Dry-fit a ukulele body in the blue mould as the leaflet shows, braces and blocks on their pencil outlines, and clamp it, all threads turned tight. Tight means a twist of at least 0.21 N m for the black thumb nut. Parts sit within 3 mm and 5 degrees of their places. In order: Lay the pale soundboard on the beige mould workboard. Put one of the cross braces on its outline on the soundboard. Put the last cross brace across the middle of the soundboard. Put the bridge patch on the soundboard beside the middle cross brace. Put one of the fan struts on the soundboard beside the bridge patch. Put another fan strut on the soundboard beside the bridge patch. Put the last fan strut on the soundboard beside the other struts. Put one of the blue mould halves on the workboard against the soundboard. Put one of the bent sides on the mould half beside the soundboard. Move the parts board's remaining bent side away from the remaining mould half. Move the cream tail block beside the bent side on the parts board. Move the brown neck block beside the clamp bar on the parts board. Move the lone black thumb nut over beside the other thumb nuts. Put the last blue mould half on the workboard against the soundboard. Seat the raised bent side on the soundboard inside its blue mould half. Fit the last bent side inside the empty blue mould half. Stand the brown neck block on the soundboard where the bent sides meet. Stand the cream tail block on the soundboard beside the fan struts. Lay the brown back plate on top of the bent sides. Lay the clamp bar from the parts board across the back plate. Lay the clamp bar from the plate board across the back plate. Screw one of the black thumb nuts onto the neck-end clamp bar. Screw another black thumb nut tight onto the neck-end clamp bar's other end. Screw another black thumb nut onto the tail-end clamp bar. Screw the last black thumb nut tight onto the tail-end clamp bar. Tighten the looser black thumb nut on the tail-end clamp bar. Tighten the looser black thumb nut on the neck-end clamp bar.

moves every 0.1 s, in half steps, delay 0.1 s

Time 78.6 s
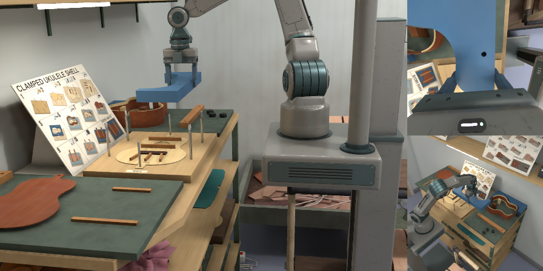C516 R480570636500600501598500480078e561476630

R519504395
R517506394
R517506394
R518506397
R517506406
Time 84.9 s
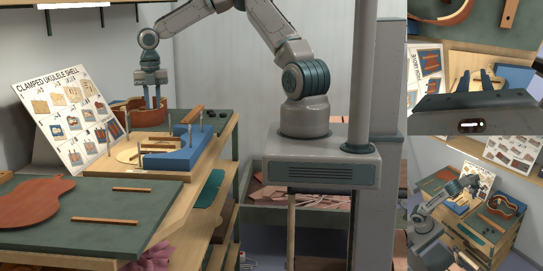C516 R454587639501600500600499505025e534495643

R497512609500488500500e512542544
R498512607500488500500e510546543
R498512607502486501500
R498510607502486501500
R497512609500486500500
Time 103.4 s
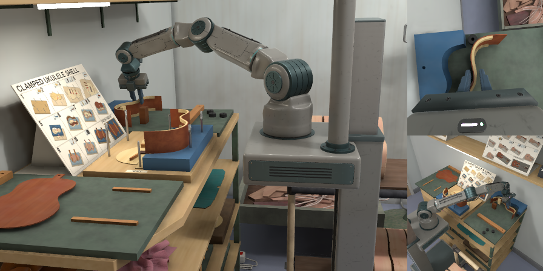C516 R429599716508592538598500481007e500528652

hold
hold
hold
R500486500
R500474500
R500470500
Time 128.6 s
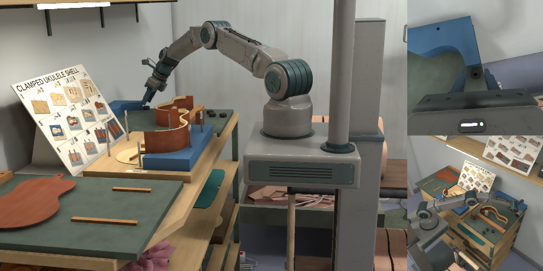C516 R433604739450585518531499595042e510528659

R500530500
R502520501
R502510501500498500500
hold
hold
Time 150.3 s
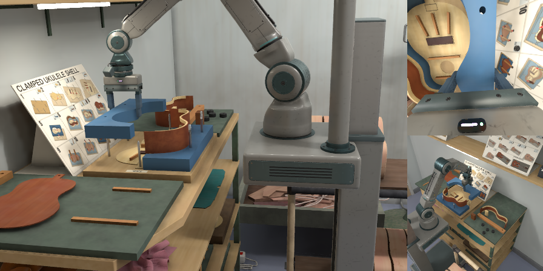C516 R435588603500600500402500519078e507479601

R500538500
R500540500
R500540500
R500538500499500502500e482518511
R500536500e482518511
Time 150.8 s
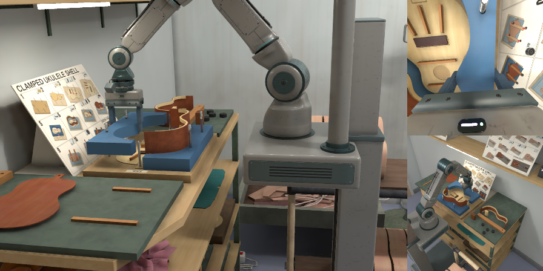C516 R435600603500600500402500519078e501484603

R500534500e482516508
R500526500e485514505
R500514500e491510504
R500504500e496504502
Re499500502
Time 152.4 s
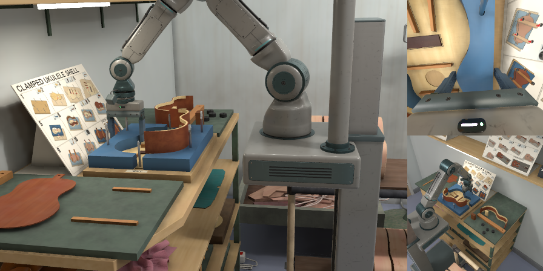C516 R435603603499600500402499519089e500485603

R535434488498488499500
R558434480498480499500
R578438473500472500460
R587444470500468500460
R591452470501468498460
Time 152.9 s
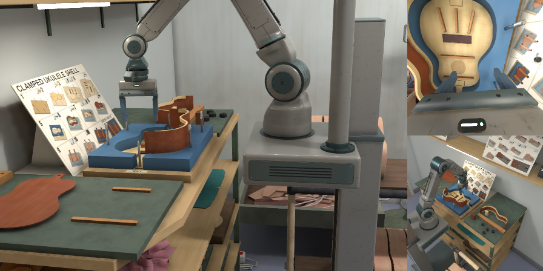C516 R452586597499600500400499498056e520471598

R594466469499466497469
R598478467499466497500
R592488468500468500500
R581496473500472500500
R555508481499480497500
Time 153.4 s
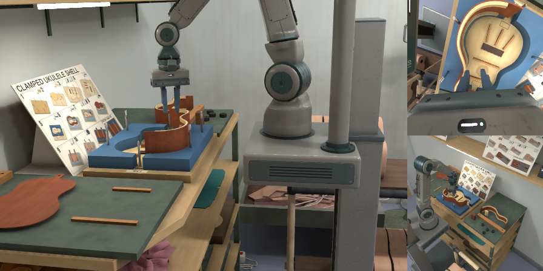C516 R476580588499600500405499469025e543463587

R527516490499490497500
R509514496
hold
hold
hold
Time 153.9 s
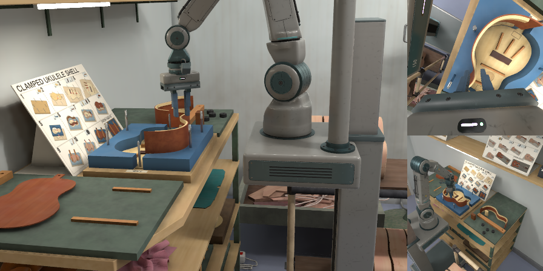C516 R480582587500600500407500464025e544463587

R499500502500498500500
hold
R500508500
R500522500
R500530500
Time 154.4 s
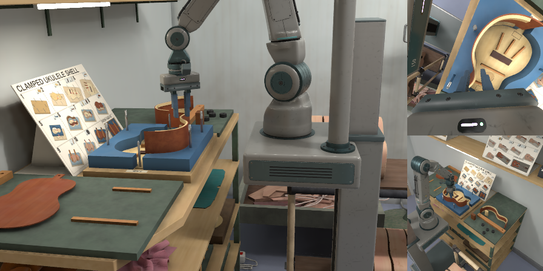C516 R480585587500600500407500464025e542463588

R500528500
R503518499
R501508498
R500502500
hold
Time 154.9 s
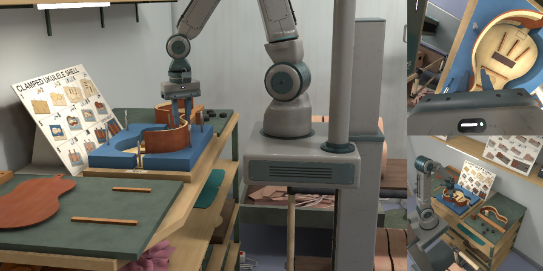C516 R480589587500600500407500464025e538464589

hold
hold
R500500500500500500475
hold
hold
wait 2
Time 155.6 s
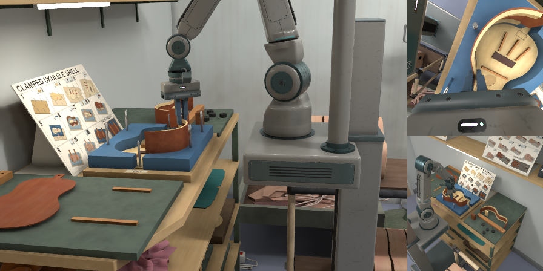C516 R480589587500600500407500464006e538464589

hold
R500482500
R497468501
R485474503
R474492506
R475510504
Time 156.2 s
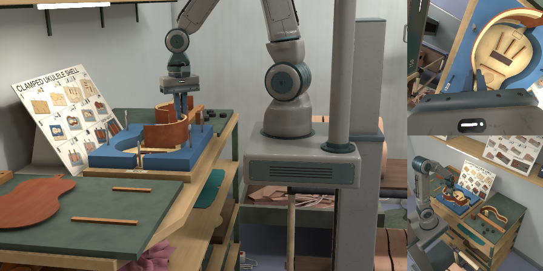C516 R478584587500600500407500464006e539464589

R486518501e477508519
R496512500
hold
R500500500
hold
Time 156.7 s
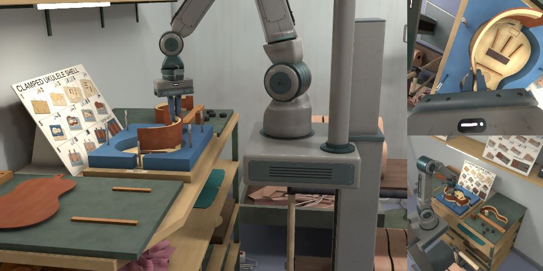C516 R475587588500600500407500464006e536465591

hold
hold
R500504500500502500500
R500510500501504498500
R502514501
R502514501
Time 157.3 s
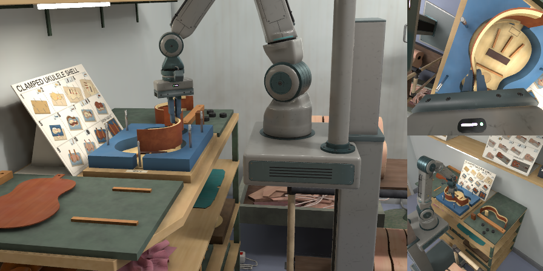C516 R475589588501600500406501465006e534465592

R508516498
R511518497
R511524497
R510528499
R504524500
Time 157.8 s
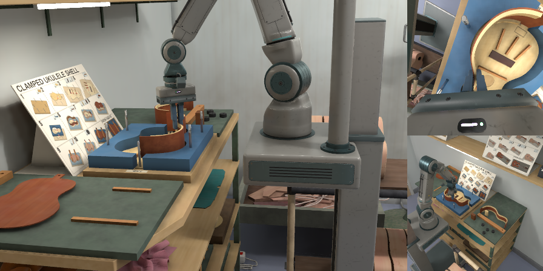C516 R477594587501600500406501465006e531467593

R502518501
R501510498
hold
hold
hold
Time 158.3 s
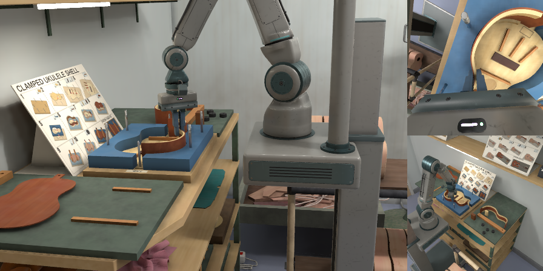C516 R478597587501600500406501465006e528467594

R502500501500500500511
hold
hold
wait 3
R499480502
R497460505500502500500
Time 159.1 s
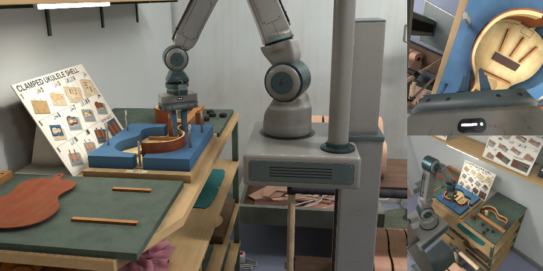C516 R478597587501600500406501465017e530467594

R497458521500508500500
R493468544500514500500
R487480574500520500500
R484488595500526500508
R484490604500530500500
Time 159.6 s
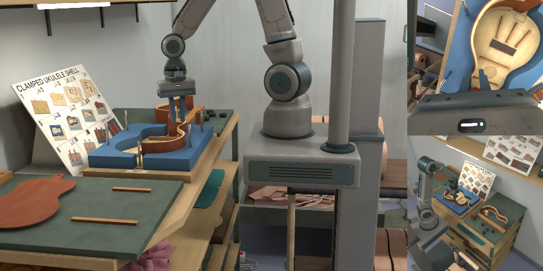C516 R476588599501600500403501477020e535466595

R483492606500530500500
R484494604500530500500
R485494605502530501500
R484496607502530501500e483514546
R483500606502530501500e480518551
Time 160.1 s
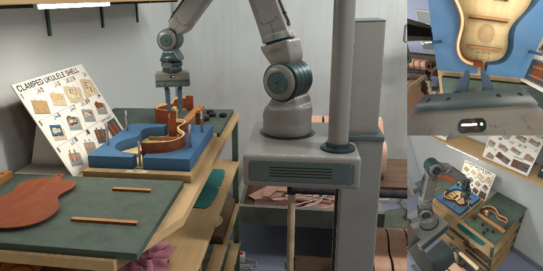C516 R472586628500600500400500506025e531469606

R483502606502530501500e478522550
R484504604500530500500
R484506604500530500500
R483508606502530501500
R481512605502530501500
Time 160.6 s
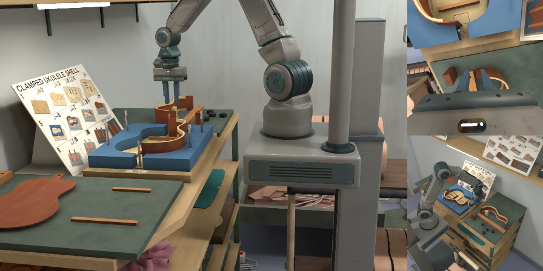C516 R468587657500600499406500534025e525476620

R484514604502530501500
R484516604500530500500
R484514604500528500500
R484514599502528501500e478552554
R486514589502526501500e483550550
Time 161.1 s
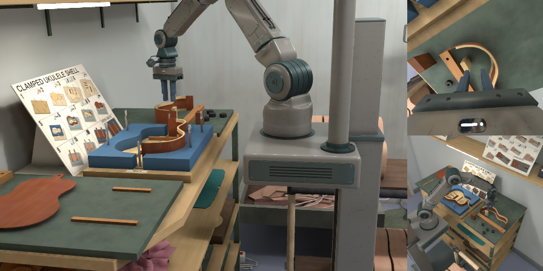C516 R464591686500600499419501559025e517489635

R490510566502518501500
R493506544502512501500
R497502521
R499502506500502500500
R500500500
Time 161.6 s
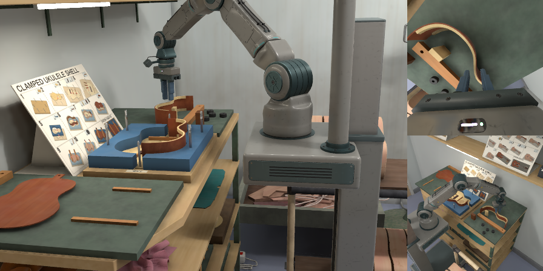C516 R462593700500600500428500569025e514496640

hold
R501502498
R501516498
R498530499
R498532499
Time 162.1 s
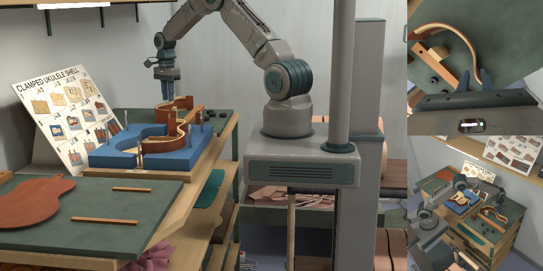C516 R462596699500600500428500569025e514497641

R500524500
R502512501
R500504500
hold
hold
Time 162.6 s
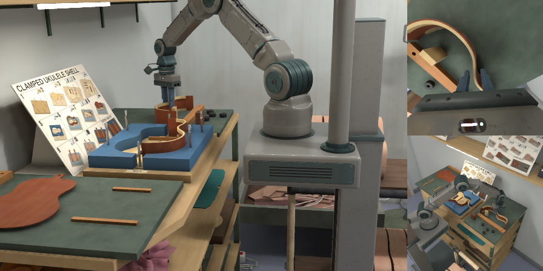C516 R462600699500600500428500569025e513498642

R500498500500500500475
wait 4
R500500500
hold
hold
R499482497
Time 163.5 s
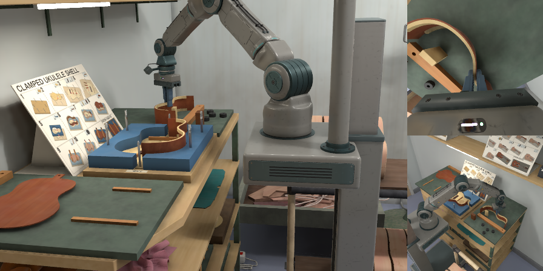C516 R462600699500600500428500569006e513498642

R499460490
R496444467
R490438446
R486436429503500499500
R486436420
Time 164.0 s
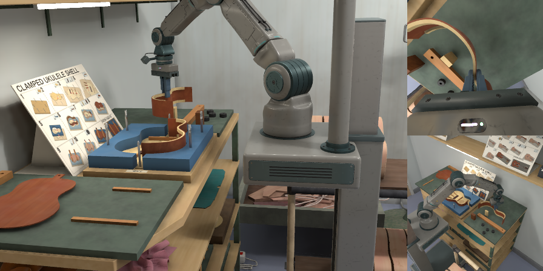C516 R459586689500600501428499569006e515488632

R487438419
R486438420
R485438422e522464450
R486438420501500498500e523466453
R486440420
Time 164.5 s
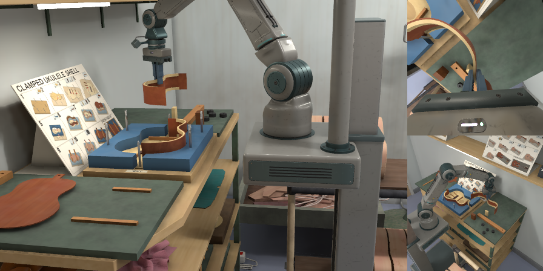C516 R455569667500600502428499569006e521477617

R484440419
R484444419500500500500
R484454417
R484482412501500498500
R483510409
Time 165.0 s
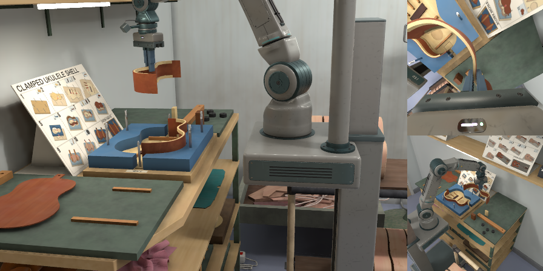C516 R451556644500600503428498569006e525470604

R482528407502500501500
R482534407502500501500
R482538407
R482538407
R484538408500500500500
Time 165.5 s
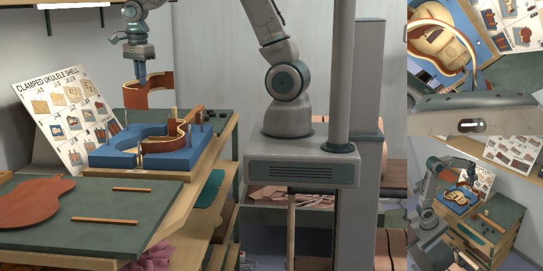C516 R445566618500600504428497569006e523470597

R486538409503500499500e480508484
R484538412
R483536421
R489544443
R495552469
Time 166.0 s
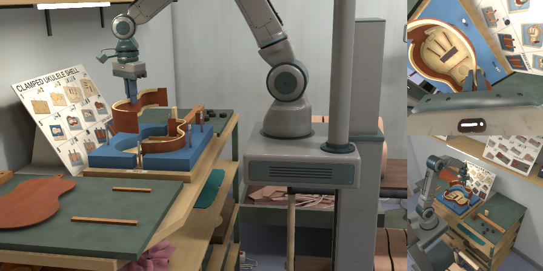C516 R441577596501600506428497569006e516473592

R499548490
R501536498
R501518498
R500504500
hold
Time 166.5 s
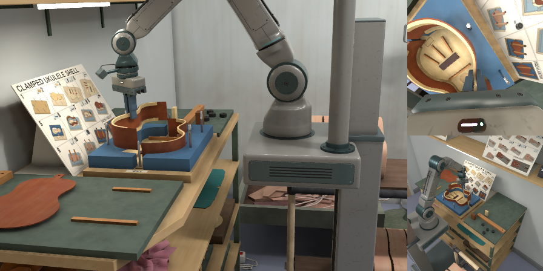C516 R441585595501600505428497569006e512475592

hold
R503502499500496500500
R506506497502494501500
R505506499
R504506500500500500500
R502508501
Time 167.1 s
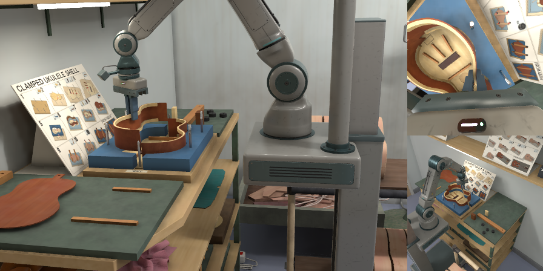C516 R442586595500600506426496567006e512475592

R500508500
R498506499
R498506499
R499504497
R500502496
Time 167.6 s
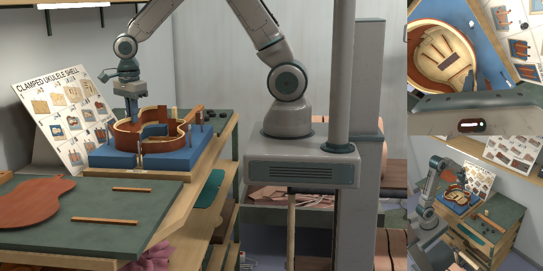C516 R442588594500600506426496568006e511475592

R501502498497500501500
R501506503
R501508503495500501500
R499508502495500501500
R501508503495500501500
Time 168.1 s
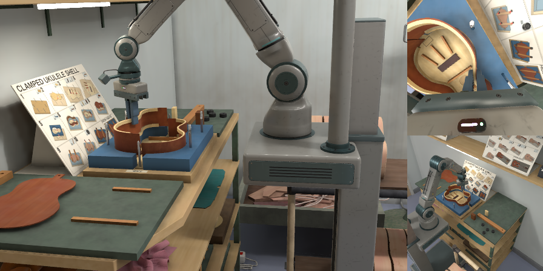C516 R442590594499600503426498568006e511476593

R501508503495500501500
hold
hold
hold
R502510501
